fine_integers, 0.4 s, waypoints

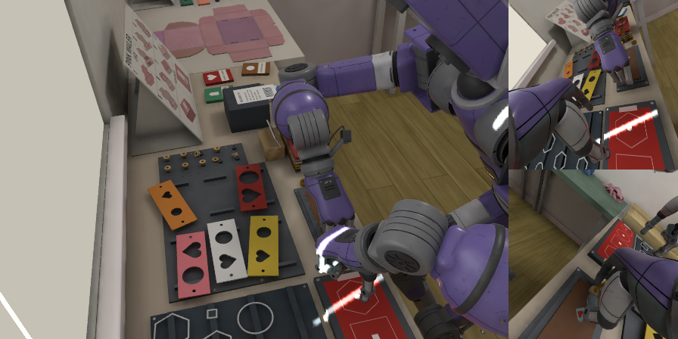R 415 67 12, 0 0 -100, -13 99 0, 6, tips 18 31 106, 18 62 108, 7 44 69, -10 41 62. L 463 230 98, 0 -1 -100, -45 89 -1, 46, tips 15 -5 125, 15 -88 126, 6 -44 74, -10 -40 66. Base. Camera 664 669 717, -12 -77 -63, -98 21 -7
41525,6668,1204,-2053,31332,-11,643,1764,3136,10646,1797,6188,10765,674,4371,6939,-986,4106,6181,46315,23022,9763,-7206,30553,-123,4599,1501,-504,12472,1463,-8847,12565,622,-4360,7410,-985,-3998,6556,0,0,0

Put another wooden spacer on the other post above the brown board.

42442,5385,6071,-1568,31362,-16,798,1765,3127,10643,1795,6381,10799,674,4370,7297,-986,4007,6442,46308,23031,9717,-7208,30556,-121,4596,1499,-516,12473,1464,-8866,12564,625,-4368,7360,-983,-3998,6567,-19,-20,0
